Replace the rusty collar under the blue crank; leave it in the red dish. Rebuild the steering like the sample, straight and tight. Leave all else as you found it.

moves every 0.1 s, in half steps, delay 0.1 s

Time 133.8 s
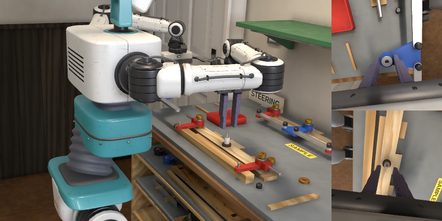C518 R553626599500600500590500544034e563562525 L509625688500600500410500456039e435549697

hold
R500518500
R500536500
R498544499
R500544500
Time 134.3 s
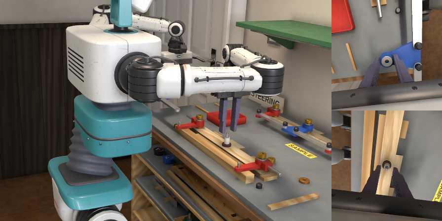C518 R553632600500600500590500544034e563564525 L509624688500600500410500456039e435549697

R500542500
R501534498e500508500
R498520499e500500500
Re500500500
hold
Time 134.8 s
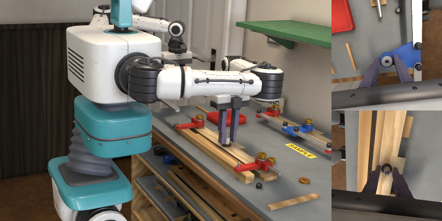C518 R553640599500600500590500544034e563568525 L509624688500600500410500456039e435550697

R500498500500500500479
hold
hold
hold
hold
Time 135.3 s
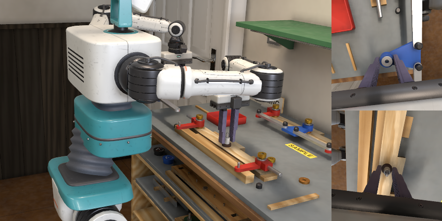C518 R553640599500600500590500544019e563568525 L509624688500600500410500456039e435549697

hold
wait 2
R500484500
R500464500
R501442498
R507430497
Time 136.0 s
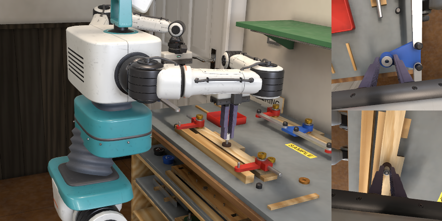C518 R553635600500600500590500545017e563566525 L509624688500600500410500456039e435549697

R533440491
R562458487
R585480483
R591498480
R580524482
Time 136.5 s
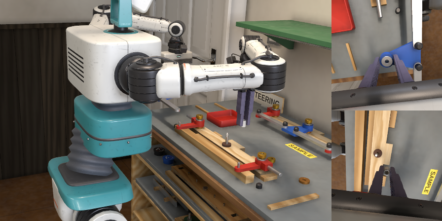C518 R568623596499600500590501544017e564561522 L509624688500600500410500456039e435550697

R562546487e501516491
R536564493e502524494
R512576496e501530496
R501572498e500532500 Le500498500
R500558500
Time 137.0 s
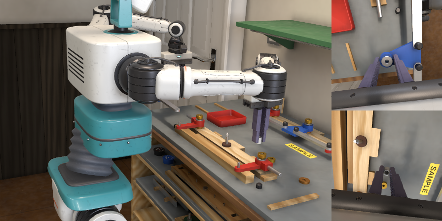C518 R579638594500600500590501545017e564566520 L509625688500600500410500456039e435550697

R499538502
R497526501
R500512500
hold
hold
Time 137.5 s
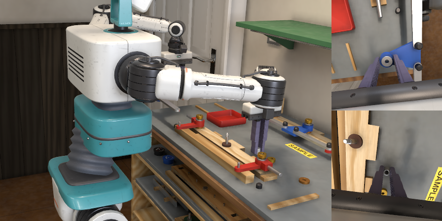C518 R579646594500600500590500545017e564571521 L509624688500600500410500456039e435549697

R500498500500500500513
hold
hold
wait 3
R500498500
R500484500
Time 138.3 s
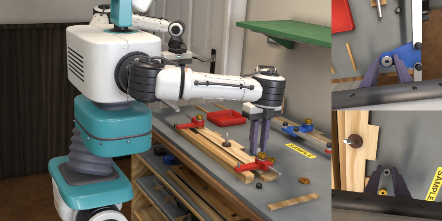C518 R579646594500600500590500544030e564571521 L509624688500600500410500456039e435549697

R500464500
R498442499
R498428499
R493426500503504499500
R483434503506508502504e501468488
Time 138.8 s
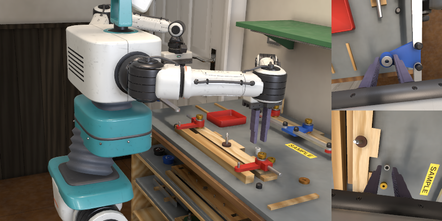C518 R579634594500600500590500545030e564566520 L509624688500600500410500456039e435549697

R473456508518518502500
R463482511527530504507
R457498514533536505500
R453500516534538504510
R451500515534538504500
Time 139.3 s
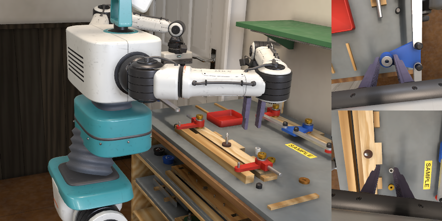C518 R571625596500598519597495524037e564565509 L509624688500600500410500456039e435549697

R452500513535536505504
R457502514535536505500
R459506513533536505500
R463518511528530505500
R467532509522524503500e491530474
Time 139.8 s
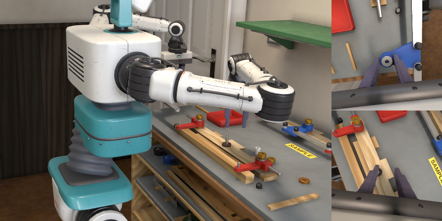C518 R558625600509587548599496487044e562572494 L509624688500600500410500456039e435549697

R479554505512514503500e493532485
R492566502503504502503e493534495
R498560499e494528501
R498542499500500500460
R500520500500500500460
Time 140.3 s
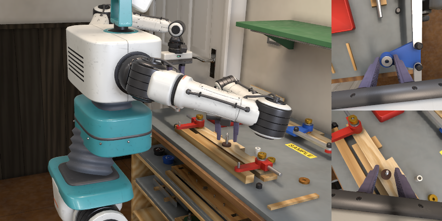C518 R554639602513582556597500476044e560580491 L509624688500600500410500456039e435549697

R500506500500500500460
R501500498500500500460
R498500499500500500469
hold
hold
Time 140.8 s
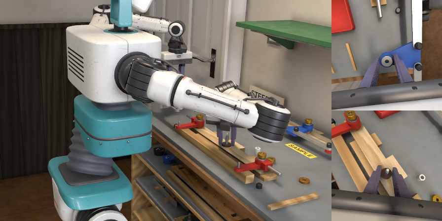C518 R554641602514582556597500476031e559582490 L509624688500600500410500456039e435549697

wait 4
R500482500
R500460500
R500438500
R501426506
R505436535
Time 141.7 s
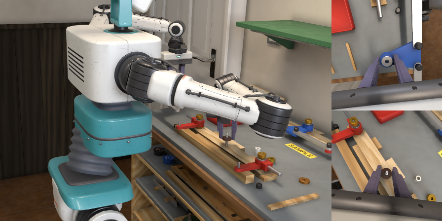C518 R554634602514582556597500476031e560578491 L509624688500600500410500456039e435549697

R510458567
R511480590500502500500e517488592
R513494598e511490597
R513498601501504498500
R512498603
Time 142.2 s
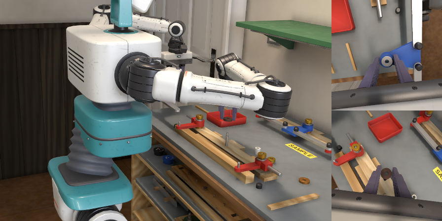C518 R556624620514582555597500475031e564573510 L509624688500600500410500456039e435549697

R514500604
R515500602503502499500
R515500602503504499500
R514500604
R514498604501504498500
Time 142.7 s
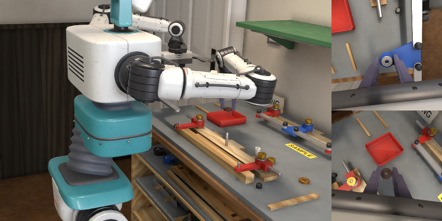C518 R560624648515582555596501473031e560573537 L509624688500600500410500456039e435549697

R514502599
R512518588
R512536571504502498500
R509542540
R505538513501502498500e487512513
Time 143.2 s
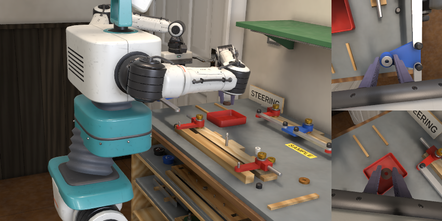C518 R562627674516582554596501471031e546574562 L509624688500600500410500456039e435549697

R503522502
hold
hold
hold
R501516498
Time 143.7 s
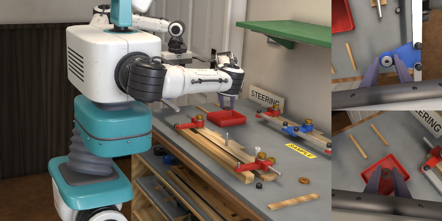C518 R563633676517582555596500471031e544576564 L509624688500600500410500456039e435549697

R501534498
R500546500
R500546500
R500538500
R500524500
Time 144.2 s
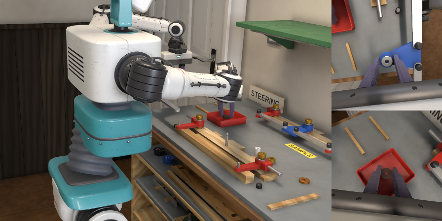C518 R563643675517582555596500470031e543581564 L509624688500600500410500456039e435549697

R500510500
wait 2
R498500499500500500510
R500500500500500500507
R501500498
hold
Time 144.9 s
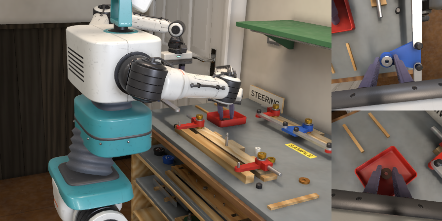C518 R563645675517582555596500470031e542583564 L509624688500600500410500456039e435549697

hold
hold
R500490500
R500472500
R502454489500498500500
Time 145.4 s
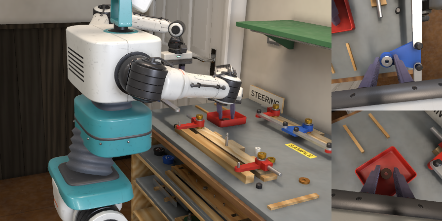C518 R563643675517582555596500470038e543582564 L509625688500600500410500456039e435549697

R508442471496496499500
R518450445493492500500e542468456
R528476417488486499500e550478437
R533496399486482500503e549492425
R531502395486482500500e544492421
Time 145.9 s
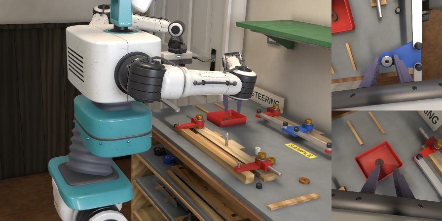C518 R568633661514585550598497478038e552576554 L509625688500600500410500456039e435549697

R532502393486482500500
R532502393483482500500
R533502394483484500504
R533502394484484499500
R532502393486482500500
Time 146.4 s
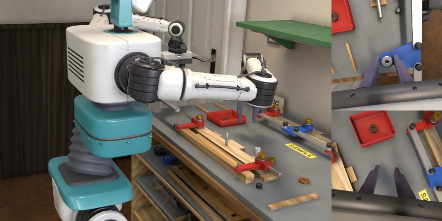C518 R577633632507591540600494494042e561574533 L509624688500600500410500456039e435549697

R532502393486482500500e512490433
R533504394483482500500e507486437
R533502394483484500503e505484440
R533500394484484499500
R535498396486484500500
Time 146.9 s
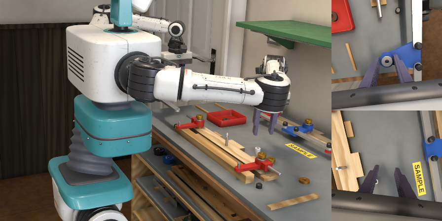C518 R586633603503596527599494512045e564571514 L509625688500600500410500456039e435549697

R532498396486482500500
R533500394484482499500
R535500396484484499500
R535500396484484499500e491486453
R533498394486484500503e489484452
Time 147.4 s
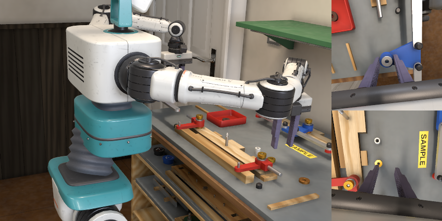C518 R595633574500599514596496529045e563570498 L509624688500600500410500456039e435549697

R533498394486484500500e489486456
R533506399484484499500
R532516408485484497500
R522530433488488499500
R511536466
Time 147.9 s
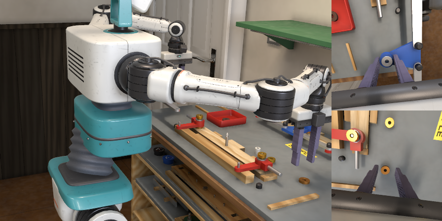C518 R604635547500600501590500543048e560568486 L509624688500600500410500456039e435549697

R504528491
R501514498
R500502500
hold
hold
R500516500
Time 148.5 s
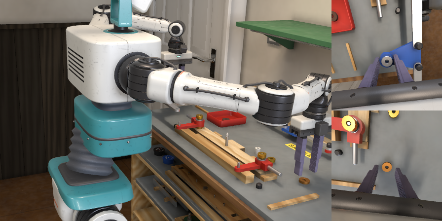C518 R605640544500600500590500544048e559570485 L509624688500600500410500456039e435549697

R500532500
R500536500
R500528500
R500518500
hold
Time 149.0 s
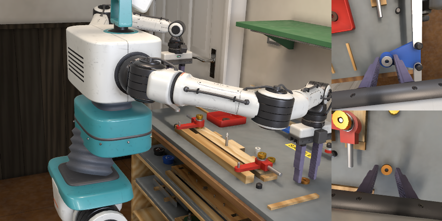C518 R605647545500600500590500544048e559572486 L509624688500600500410500456039e435549697

hold
R498498499500500500460
R498498499500500500460
R500500500500500500460
hold
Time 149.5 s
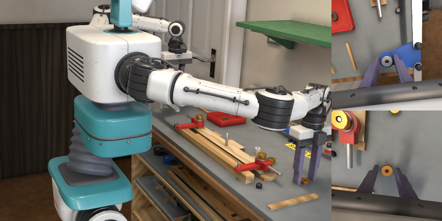C518 R605647545500600499590500544048e559573486 L509624688500600500410500456039e435549697

hold
R501500498501500498467
hold
hold
hold
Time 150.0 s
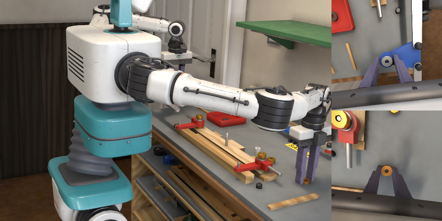C518 R605648544500600500590500544031e559573485 L509624688500600500410500456039e435549697

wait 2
R500482500
R500460500
R500438500
R497422501e503464499
R496414502
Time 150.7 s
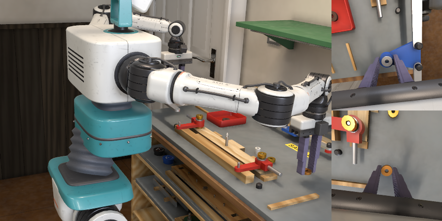C518 R605637545501600500590499544031e559570485 L509625688500600500410500456039e435549697

R492420509499500502500
R471442531
R450466555
R435486570
R432496575
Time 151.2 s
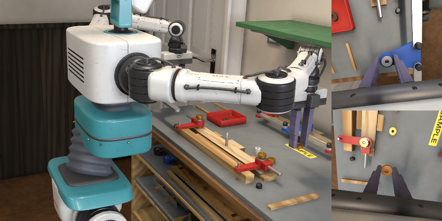C518 R597622553500600499590500544031e560563487 L509624688500600500410500456039e435550697

R429502575e512496542
R429502575e512494547
R429500575e509494550
R431502576 Le498502499
R431498576
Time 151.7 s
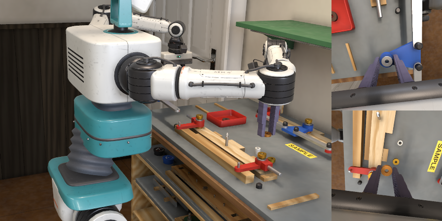C518 R578622574500600499590500544031e563562499 L509625688500600500410500456039e435549697

R429498575
R429502575
R431500576
R436504572
R443510563
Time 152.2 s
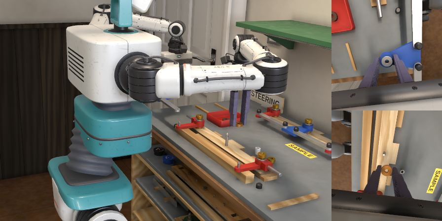C518 R558622595500600499590500544031e564561519 L509625688500600500410500456039e435549697

R463520540
R483526518
R495518504
R500506500
hold
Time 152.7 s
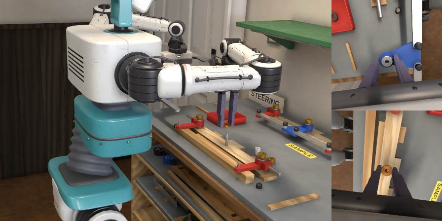C518 R551627603500600500590500544031e563564529 L509624688500600500410500456039e435549697

hold
R503504492
R506508485
R507510483
R507510486
R504512491
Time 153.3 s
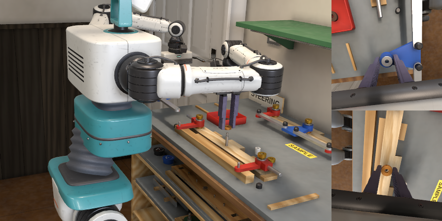C518 R553628601500600500590500544031e563565526 L509624688500600500410500456039e435549697

R502514497
R501516498
R500516500
R500522500
R500530500
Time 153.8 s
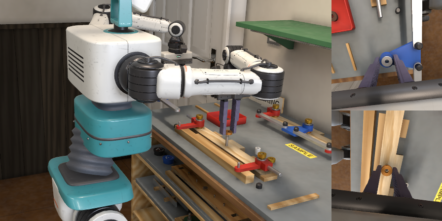C518 R553632599500600500590500544031e563567525 L509624688500600500410500456039e435549697

R500534500
R500534500
R500530500
R500526500
R501516498e500500500
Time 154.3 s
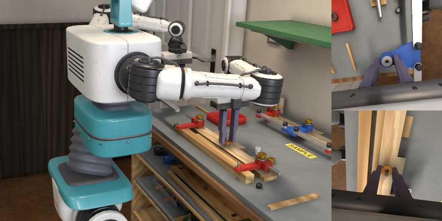C518 R553641600500600500590500544031e563572525 L509624688500600500410500456039e435549697

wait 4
R501498498
hold
hold
R501498498501500498513
hold
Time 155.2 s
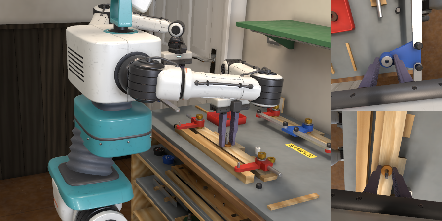C518 R553643599500600500590500544031e563572525 L509625688500600500410500456039e435549697

hold
hold
hold
hold
R500498500
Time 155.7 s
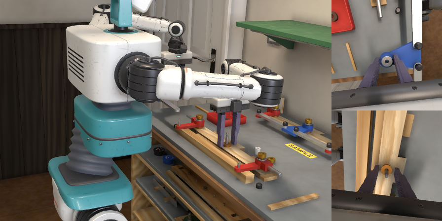C518 R553643599500600500590500544044e563571524 L509624688500600500410500456039e435549697

R500482500
R500460500
R500436500
R506424499499500502497
R534434492
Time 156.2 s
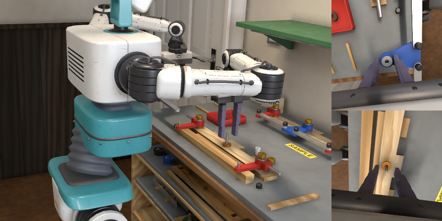C518 R554632599500600500590499544044e563568524 L509624688500600500410500456039e435549697

R566456485
R590480479
R597500479501500498493
R580530482
R557552488e502514497
